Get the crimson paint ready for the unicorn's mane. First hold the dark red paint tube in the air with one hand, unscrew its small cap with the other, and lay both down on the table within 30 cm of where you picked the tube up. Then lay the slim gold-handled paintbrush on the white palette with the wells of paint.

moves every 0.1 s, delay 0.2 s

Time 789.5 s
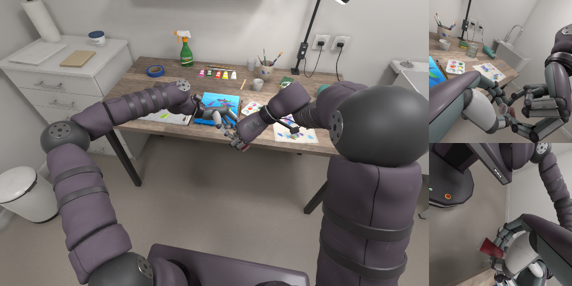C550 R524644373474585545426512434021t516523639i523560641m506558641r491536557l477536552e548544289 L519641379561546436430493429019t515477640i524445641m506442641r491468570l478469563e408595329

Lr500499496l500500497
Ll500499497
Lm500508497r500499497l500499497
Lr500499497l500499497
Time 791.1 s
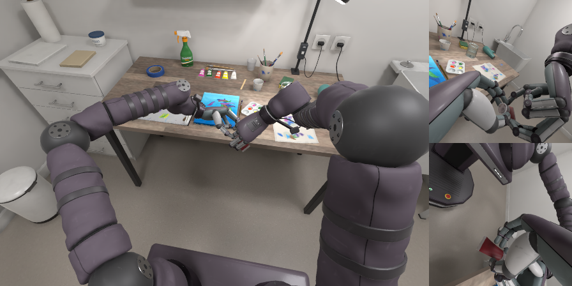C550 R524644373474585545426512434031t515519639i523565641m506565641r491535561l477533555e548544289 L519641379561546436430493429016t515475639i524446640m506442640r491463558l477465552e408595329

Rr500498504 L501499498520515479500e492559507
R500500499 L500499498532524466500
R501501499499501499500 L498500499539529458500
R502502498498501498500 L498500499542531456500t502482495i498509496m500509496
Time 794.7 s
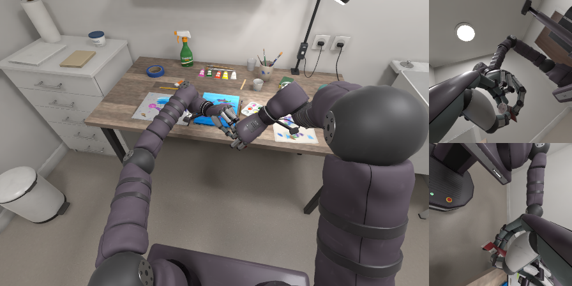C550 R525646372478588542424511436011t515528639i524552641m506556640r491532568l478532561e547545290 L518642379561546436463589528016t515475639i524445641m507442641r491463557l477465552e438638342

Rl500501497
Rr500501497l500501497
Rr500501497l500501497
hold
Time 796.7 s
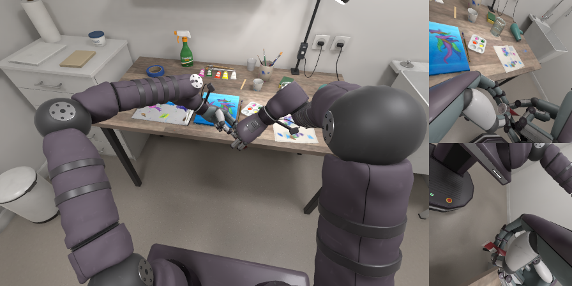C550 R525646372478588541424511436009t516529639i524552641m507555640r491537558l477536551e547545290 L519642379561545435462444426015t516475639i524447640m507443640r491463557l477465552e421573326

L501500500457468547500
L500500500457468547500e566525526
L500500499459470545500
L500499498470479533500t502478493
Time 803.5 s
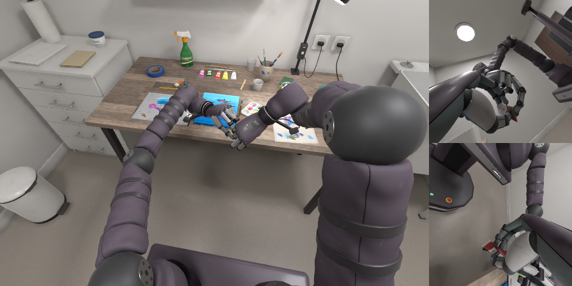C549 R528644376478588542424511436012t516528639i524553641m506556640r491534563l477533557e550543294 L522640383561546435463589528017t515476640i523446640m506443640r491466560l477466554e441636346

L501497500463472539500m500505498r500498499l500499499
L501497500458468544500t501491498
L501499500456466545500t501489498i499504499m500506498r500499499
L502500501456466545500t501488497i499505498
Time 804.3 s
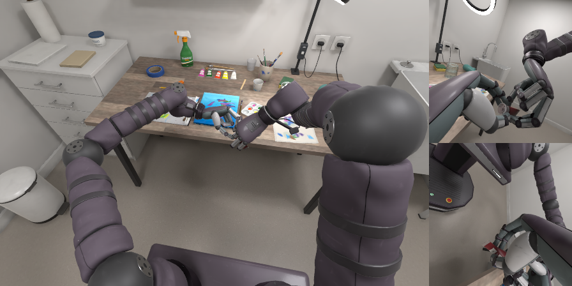C550 R525646372478588541424511436012t516527640i524553641m506556640r491534563l477533557e547545290 L519641379560546435421520441016t514476639i524447640m507442641r491464557l477464552e408615332

L500500502458466546500e554407487
L500499502458467546500
L499499502458467547500
L499499501458467547500
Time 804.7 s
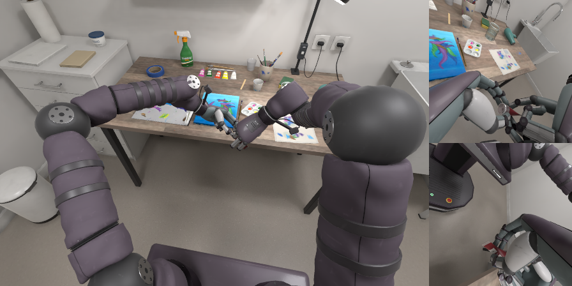C550 R525646372478588541424511436012t516527640i524553641m506556640r491534563l477533557e547545290 L519642380561545435456451425016t514476639i524447640m507443641r491464557l477464552e416579327

L499500500458468547500
L499500500457468547500e564509520
L499501499456468547500
L499501499458470545500
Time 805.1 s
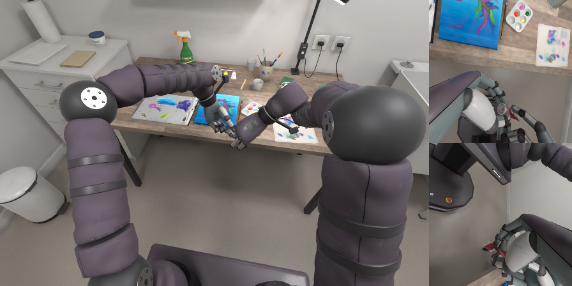C550 R524646373478588542424511436012t515527639i524552641m506556640r491534563l477533557e546545290 L519642381562545436516413454016t514476639i524447640m507443641r491464557l477464552e437566327

L499500499470479533500
L499499499483490519500
L498498499
L498498500t502490498i499503499
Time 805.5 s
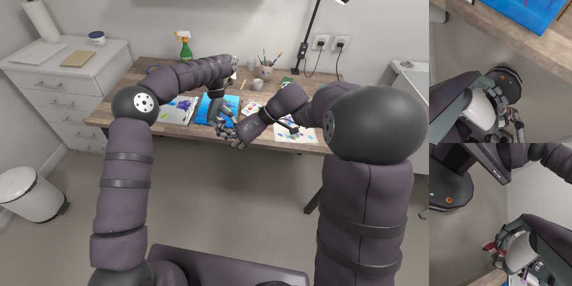C550 R525646372478588542424511436012t515527639i524553641m506556640r491534563l477533557e546545290 L518642381562546437562421503016t514476639i524447640m507443641r491464557l477464552e456574334

Lt502492499i500502500m499506498
hold
hold
Lt500492498m500505497
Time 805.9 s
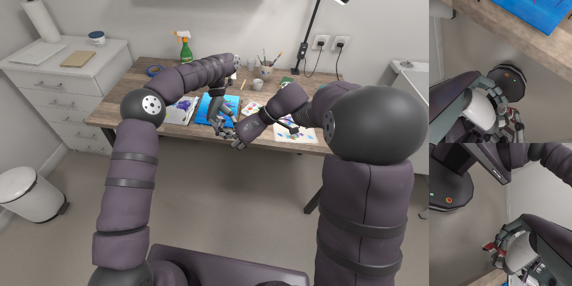C550 R524646372478588542424511436012t515527639i524553641m506556640r491534563l477533557e546545290 L518642381561546436564424506017t515476639i524446641m506443641r491464557l477464552e459576336

hold
hold
L493494506
R501499499500501500500 L486488513
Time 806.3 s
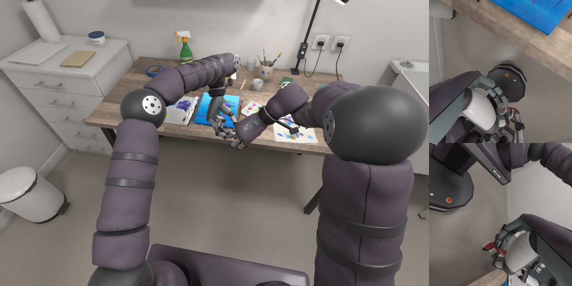C550 R524646372478588542424511436012t515527639i524553641m506556640r491534563l477533557e546545290 L518642381561546436564424506017t516476639i524446641m506443640r491464557l477464552e459577336

R505501502499506501500 L478482522502502500500
R511503505498513503500 L473480526505506500500
R516504513496523505500e503504505 L470479529513514500500
R519503521494531508500e503505507 L470479528520522500500t499491498i499504498m500506498
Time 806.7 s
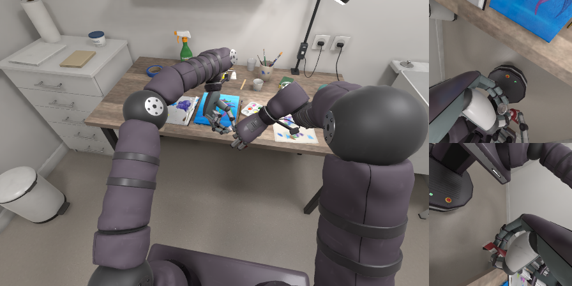C550 R525646373478588542422510438012t515527639i524553641m506556640r491534563l477533557e547545290 L513638386560547435564424505017t516476639i524446641m506443640r491464557l477464552e460578336

R521503529493536509500 L473481524525528500500t499490498i499505498
R522502535493539510500 L477484520527530501500t500489498m500507497
R523503540493540510500 L481487515528531501500e478467482
R524503544492540511500 L483490512529532501500
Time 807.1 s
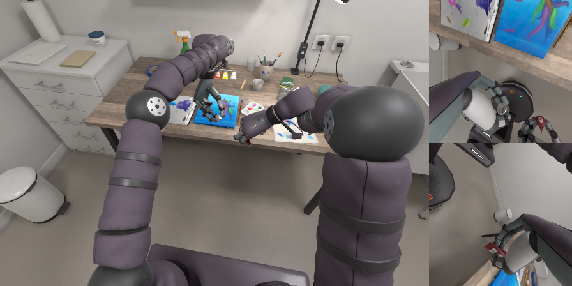C550 R532647380485590542406500467012t515527639i524553641m506556640r491534563l477533557e548546292 L503633395545560434561426474016t514476639i524447640m506442641r491464557l477464552e461578336

R525505547492540512500 L485492509529532500500
R526506551492540512500 L486494506529532500500
R527510554492539513500 L487495504528531500500
R528513557492539513500 L488496502528531500500
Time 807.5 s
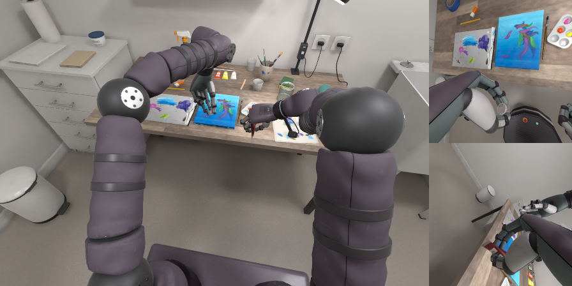C550 R540649394492592538402487512012t515527639i524553641m506556640r491534563l477533557e548550297 L496631400523580445545441433016t515476639i524447640m507443640r491464557l477464552e453566329

R529520560492538514500e500539535 L488498501528531500500
R529526561493537515500e501545537 L489499500528531500500
R526534555494533514500 L490499499528530500500
R522540546495527512500 L492500497526528500500
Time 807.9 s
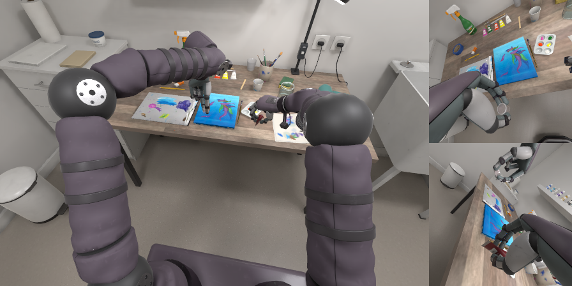C550 R549654413493595531419477554012t515527639i524553641m506556640r491534563l477533557e549559307 L491631403506594468516467407016t515476639i524447640m507443640r491464557l477464552e443555318

R515540532497519508500 L494500496521523500500
R509536520499511505500 L496501496516518500500
R504528510 L498500497
R502520504501502501500 L500500498505505499500t501492498i499502499m499506497
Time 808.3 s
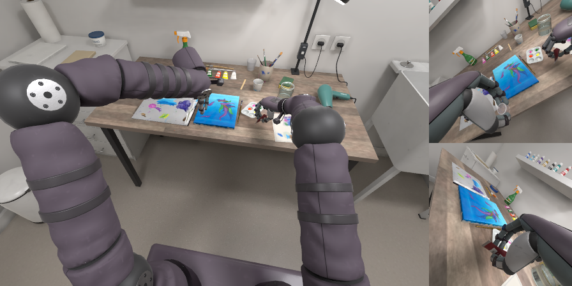C550 R556667427490596527442472576012t515527639i524553641m506556640r491534563l477533557e551574317 L488632404500600494486494401016t515476639i524447640m507443640r491464557l477464552e435547306

R501511501 L500499499
Lm500505498
hold
R500500499
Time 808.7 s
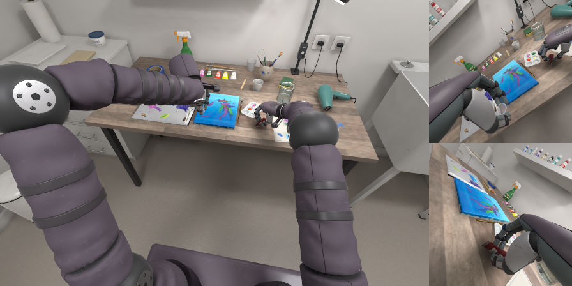C550 R557673429489595528445471578012t515527639i524553641m506556640r491534563l477533557e552580321 L487632404500600500479500402017t515476639i524447640m506443640r491464557l477464552e434545303

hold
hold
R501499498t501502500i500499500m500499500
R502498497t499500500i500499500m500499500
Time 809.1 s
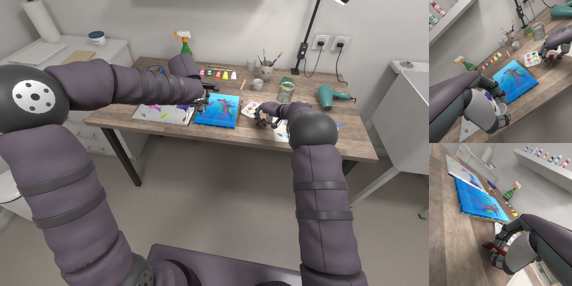C550 R557674429489595528445471578012t515527639i524553641m506556640r491534563l477533557e552581321 L487632404500600500480500402017t515476639i524446640m507443640r491464557l477464552e433545303

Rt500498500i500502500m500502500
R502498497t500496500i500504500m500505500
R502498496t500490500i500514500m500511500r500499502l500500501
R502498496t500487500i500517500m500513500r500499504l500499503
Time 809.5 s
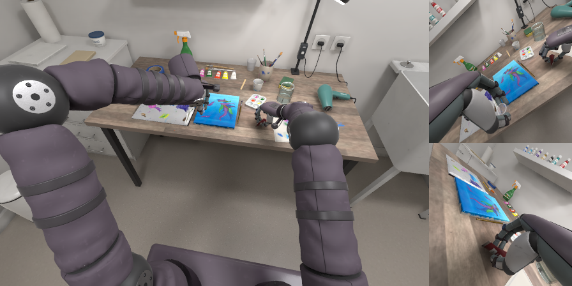C550 R557674429489595528445471578015t515525640i524554641m506557641r491534563l477533557e552580321 L487632404500600500480500402017t515476639i524446640m507443640r491464557l477464552e433545303

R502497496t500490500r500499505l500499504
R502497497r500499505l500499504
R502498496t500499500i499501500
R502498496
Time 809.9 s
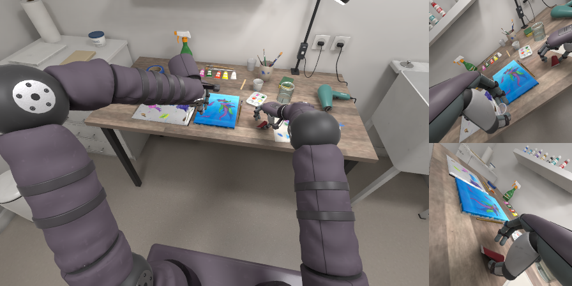C550 R558673428489595528445471578043t515513640i524571641m506571641r491533567l477532560e552579320 L487632404500600500480500402017t515476639i524446640m507443640r491464557l477464552e433545303

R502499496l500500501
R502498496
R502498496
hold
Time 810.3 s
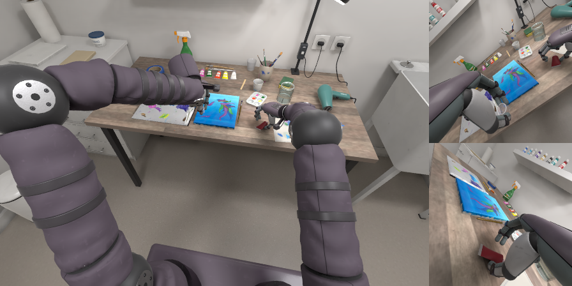C550 R558673427489595528445471578044t515512640i523571641m506571641r491532570l477532562e552579320 L487632404500600500480500402017t515476639i524446640m507443640r491464557l477464552e433545303

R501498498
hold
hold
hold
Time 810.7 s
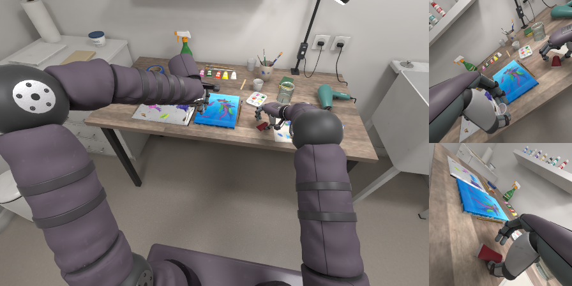C550 R559673426489595528445471578044t515512640i523571641m506571641r491532570l477532563e552578319 L487632404500600500480500402017t515476639i524446640m507443640r491464557l477464552e433545303

R502486497
R505472494e499484491
R512454486e502471483
R520446477e506463477 L502499499t499492499
R530444467e512458471 L514502499
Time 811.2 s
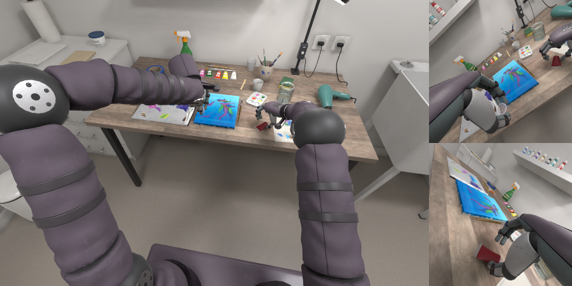C550 R559669426489595528445470578044t515512640i523571641m506571641r491532570l477532563e552576318 L487632404500600500480500402017t515476639i524446640m507443640r491464557l477464552e433545303

R537449459 L529506500
R543456453 L548511502
R546463449 L562515503e527517531
R549468446 L571519504
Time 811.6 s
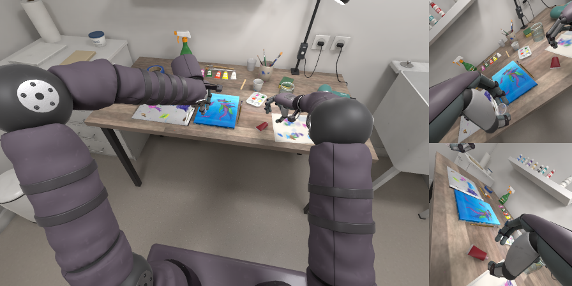C549 R571651421489595529445470578044t515512640i523571641m506571641r491532570l477532563e558561313 L494631408500600500479500402017t514476640i524447640m507443640r491464557l477464552e438544309

R550473445 L575523503
R551476444 L576525503
R551479443e524480468 L575528503
R552482442e523483469 L573531503
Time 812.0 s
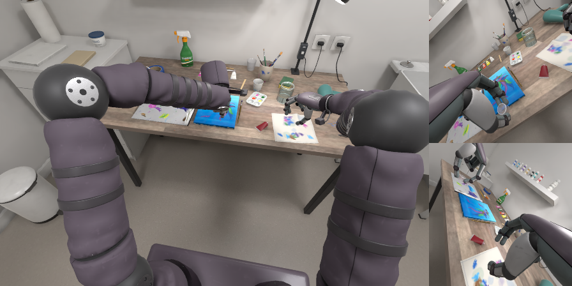C550 R583641400489595529445470578044t515512640i523571641m506571641r491532570l477532563e563551297 L512638406500600500480500402017t514476640i524447640m507443641r491464557l477464552e445551315

R552485442e523487471 L571535503500501500500t501491498m499506497
R550487444e523490473 L568540503t501490498i499504499m499507497
R547490448 L564545503t501488497
R538492457 L554548502
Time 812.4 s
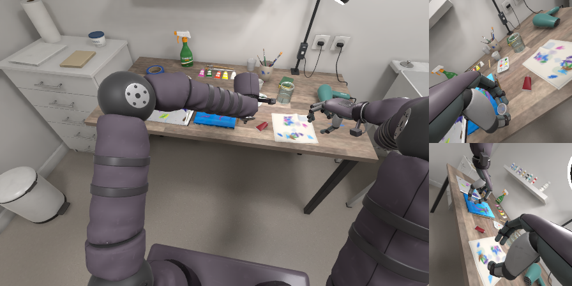C550 R599635382489595529445470578044t515512640i523571641m506571641r491532570l477532563e570545286 L536648407500600499480499402017t514476640i524447640m506443640r491464557l477464552e461561325

R529495467 L543548501
R517496480 L528543501
L517536500
L508527500t501491498e510520507
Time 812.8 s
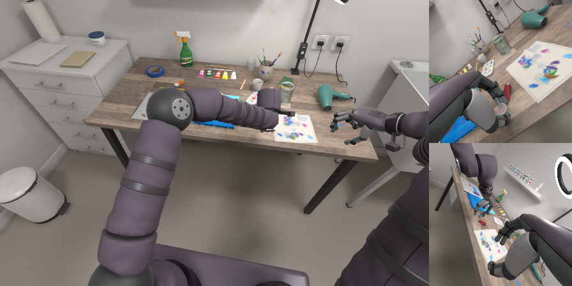C550 R613632367489595529445470578044t515512640i523571641m506571641r491532570l477532563e576542278 L555664408499600499479499402016t515476639i524447641m506443640r491464557l477464552e477574331

R499499499 L503520500t500494499i500502499m500505498
Lt500498500i500501500m500502500
L499505499t500501500i500499500m500499500
Lt500503500i500497500m500497500
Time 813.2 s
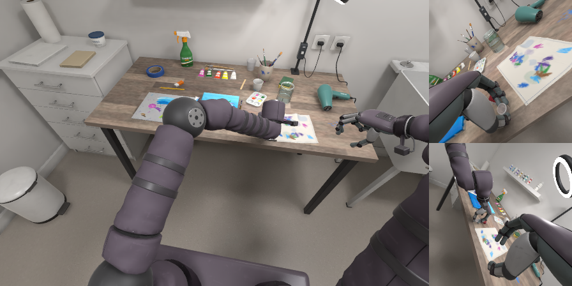C550 R615632365489595528445470578044t515512640i523571641m506571641r491532570l477532563e577542278 L560674408500600499479499402016t515476640i524447641m506443640r491464557l477464552e482581333

Lt500504500i500494500m500495500
Lt500506500i500488500m500493500r500502505l500502505
Lt500504500i500491500m500496500r500502506
Lt500502500i500494500r500502506l500502505
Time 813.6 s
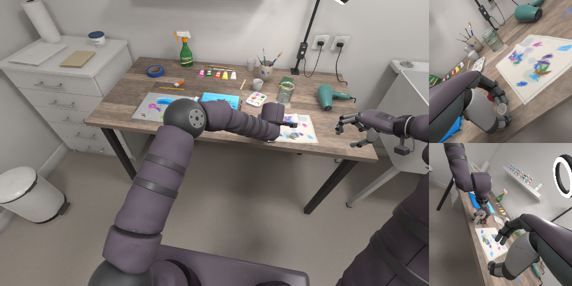C550 R615632365489595528445470578044t515512640i523571641m506571641r491532570l477532563e577542278 L560676408500600499479499402023t515479640i524444641m506439641r491464557l477464552e482582334

Lt501499500i500499500r500501507l500501505
Lt501498500i500501500r500502506l500502505
Ll500501504
Lr500501502
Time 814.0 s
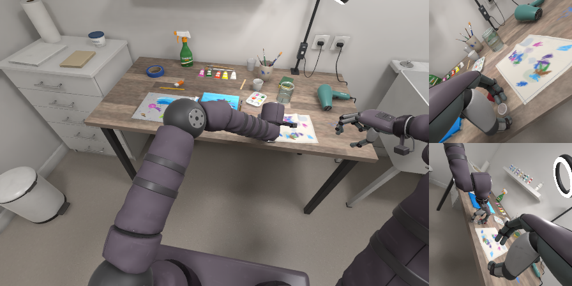C550 R615632365489595528445470578044t515512640i523571641m506571641r491532570l477532563e577542278 L560676408500600499479499402033t515483640i524435641m506435641r491466565l477467558e482582334

Lt500499500m501500500
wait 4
R498498499
hold
hold
hold
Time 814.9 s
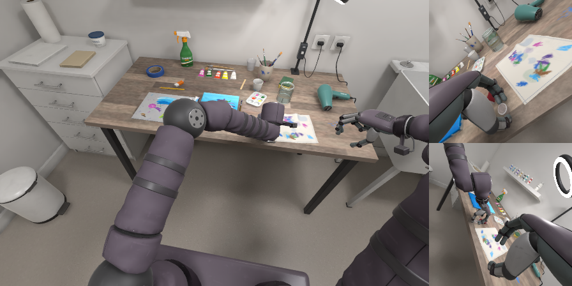C550 R615632365489595528445470578044t515512640i523571641m506571641r491532570l477532563e577542278 L560676408500600499479499402030t515481640i524436641m507435641r491468570l477468562e482582334

Ri500501500 L499499500
Rt500496501i500506501m500495497
Rt500485502i498518502m499480486
Rt500473500i495529501m499470466
Rt500471497i494530499m500471451
Rt500479496i493519498m501484462
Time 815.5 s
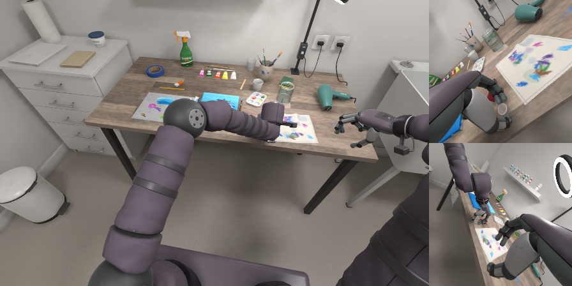C550 R615632365489595528445470578050t515507641i523579642m506563635r491532570l477532563e577542277 L560676408500600499479499402030t515481640i524436641m507435641r491468570l477468562e482582334

Rt500489497i496508498m501495481
Ri498502499m501499492
Rm500501494
Rt500505502i500495500 L499497499
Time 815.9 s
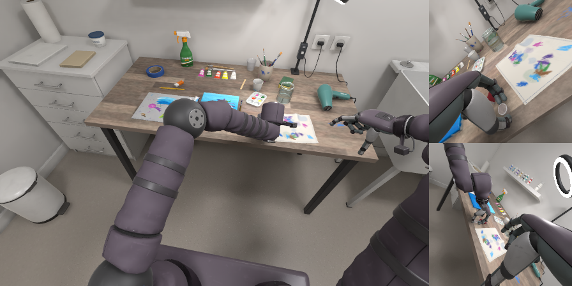C550 R615632365489595528445470578080t515476638i515609641m506534586r491532570l477532563e577542277 L560676408500600499479499402030t515481640i524436641m507435641r491468570l477468562e482582334

Rt500511503i500488500 L498488499
Rt500511502i500489500 L497475498
Rt500513501i500489500 L493459497
Rt500510500i500489500 L486449496
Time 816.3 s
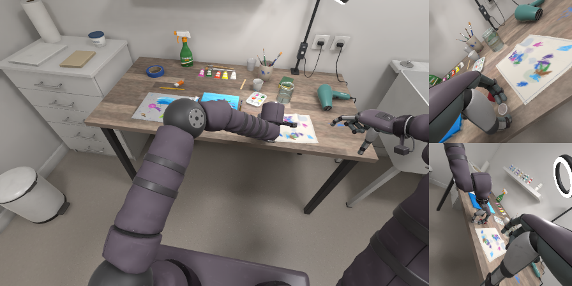C550 R615632365489595528445470578074t515481639i515603641m506535580r491532570l477532563e577542277 L560675408500600499479499402030t515481640i524436641m507435641r491468570l477468562e481582334

Rt500509500i500489499 L471442496
R497499501t500507498i500489492 L456440494
R487501508500497498500t500508493i500488486 L441445492e449458481
R476503517501494497500t500511486i500488484 L432452491e444460478
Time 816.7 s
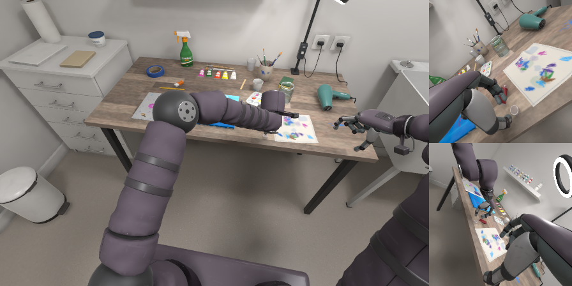C550 R615632365489595528445470578051t515495640i515588641m506535580r491532570l477532563e577542277 L556661408500600500479500402030t515481640i524436641m507435641r491468570l477468562e476573330

R463507527501490494500t500510484i500489490 L426461490e443463475
R455509533501489493500t500510489i500489496 L423467490e445466471
R449511537501487492500t500511495i501488500 L420473489e447469467
R448511538501487493500t500511498i501490500 L419477489e451473465
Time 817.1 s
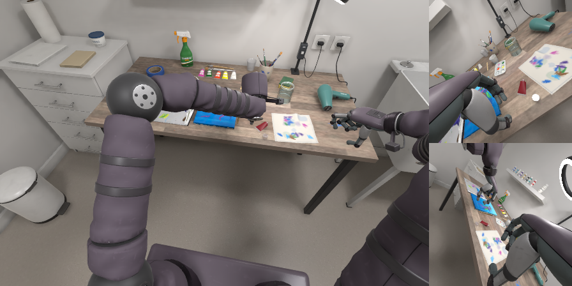C550 R609633370490595528440472575030t515508627i515571623m506535580r491532570l477532563e575543280 L536644405500600500479500402030t515481640i524436641m507435641r491468570l477468562e459559323

R448512539501487493500t501511500i501495500 L418480489e454476463
R448512538501488493500t501507500i500497500 L418483489
R448513538501488493500t500495500i501497499m500500499l500500499 L420486489
R448513538502488493500t500498500i500498500m501500500l501500500 L425489489
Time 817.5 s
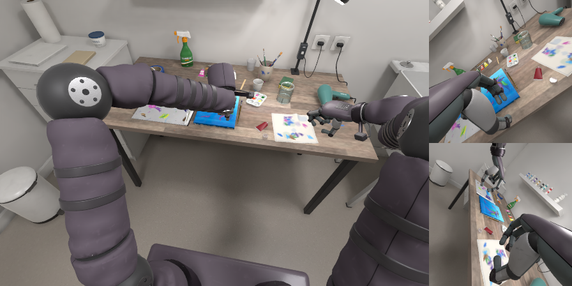C550 R593637382494596527427477565011t515522622i516560623m506535580r491532570l477532563e569545288 L510636402500600500479500402030t515481640i524436641m507435641r491468570l477468562e443549312

R449515538502488493500t500501500 L437492491
R449516538502488493500m500500501 L452495493
R449517538501488493500t500500499i500499499e473525530 L472497496
R449518538501488493500t500502500i500500499
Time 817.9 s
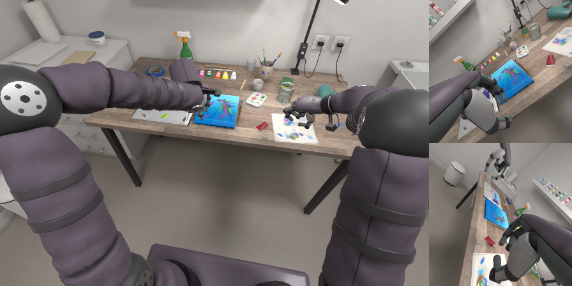C549 R580641399498596528418482554009t516522622i516558623m507535580r491532570l478532562e565549301 L489631403500600500478500402030t515481640i524436641m507435641r491468570l477468562e435542304

R450519537501488493500 L496499498
R451521537501488494500 L499499499
R452523536501488494500
R453525535502488494500
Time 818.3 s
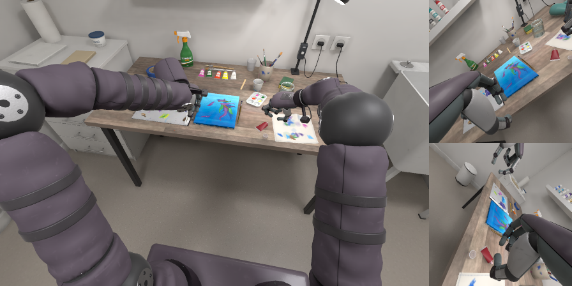C549 R564647412502596528410489542006t516525622i516558622m507535580r491532570l478532563e556557310 L482631402500600500478500402030t515481640i524436641m507435641r491468570l477468562e433541301

R455530533502488493500
R459533530502488493500
R469534522501491495500
R479530514
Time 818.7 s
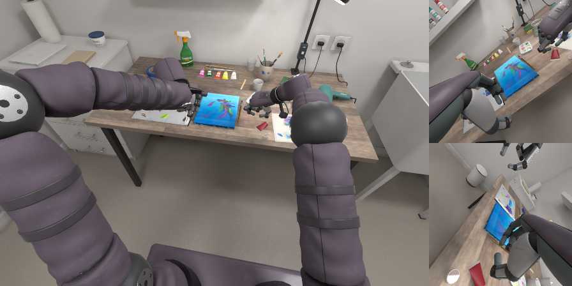C550 R545656420505596529404496529006t516525622i516558622m507535580r491532570l478532563e547571315 L479632398500600500479500402030t515481640i524436641m507435641r491468570l477468562e430542296

R491520506501498499500
hold
R499502500
hold
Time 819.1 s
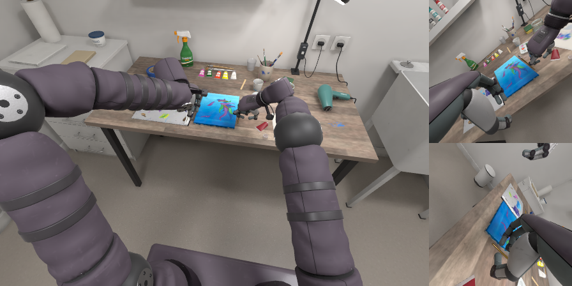C550 R537667426507595530402500521006t516526622i516558622m507535580r491532570l478532563e544582321 L479632398500600500479500402030t515481640i524436641m507435641r491468570l477468562e430542296

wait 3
R502499499 L501499498
L502499498
hold
L501499499
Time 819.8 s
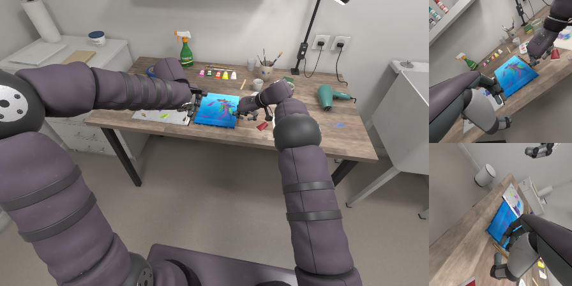C550 R537667426507595531402500521006t516526622i516558622m507535580r491532570l478532563e544582321 L479632398500600500479500402030t515481640i524436641m507435641r491468570l477468562e430542296

hold
hold
R500511500
R500522500
R500531500500501500500
